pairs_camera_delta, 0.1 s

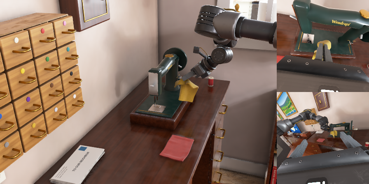R 762 -303 1349, -98 17 -11, -16 -33 93, 110. L 219 -67 1459, -66 43 62, 50 -37 79, 4. Camera 743, -4 -91 -41

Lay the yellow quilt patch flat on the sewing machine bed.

R: position x=+0 y=+0 z=+0 | L: position x=+18 y=-20 z=+45 rotation rx=+0.7 ry=+0.1 rz=+0.8 grip=-1
